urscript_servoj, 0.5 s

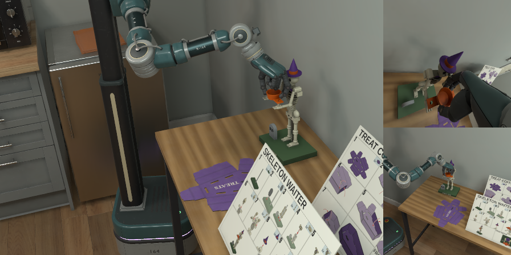R joints 11 62 1 92 47 -69 26, 528 -508 1054, -1 -1 -100, 92 -39 0, 39, tips 15 19 124, 24 73 125, 6 74 125, -10 42 56, -22 42 51. Torso joints 839. Base. Camera 355 -2112 1903, -6 86 -51, 100 2 -8
servoj([0.1978, 1.0897, 0.0101, 1.6108, 0.8118, -1.2125, 0.4482])
rq_move(151)
set_thumb([0.015, 0.019, 0.124])
set_index([0.024, 0.073, 0.125])
set_middle([0.006, 0.074, 0.125])
set_ring([-0.010, 0.042, 0.056])
set_little([-0.022, 0.042, 0.051])
set_torso([0.839])
set_base([0.000, 0.000, 0.0000])

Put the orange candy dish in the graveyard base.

servoj([0.1808, 1.0730, 0.0048, 1.5964, 0.7952, -1.1831, 0.4452])
rq_move(191)
set_thumb([0.016, 0.045, 0.117])
set_index([0.022, 0.059, 0.122])
set_middle([0.006, 0.061, 0.122])
set_ring([-0.011, 0.043, 0.056])
set_little([-0.021, 0.041, 0.052])
set_base([0.000, 0.000, 0.0002])
